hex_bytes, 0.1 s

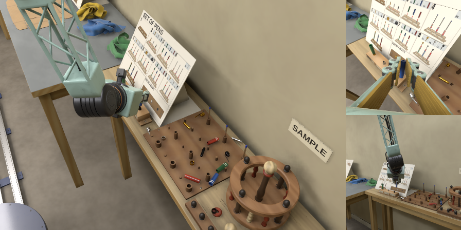R -115 736 838, 25 60 76, 93 9 -37, 13. Camera 869, 0 71 71, 100 0 0

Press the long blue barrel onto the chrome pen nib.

7F974984C7F09177DCFFF
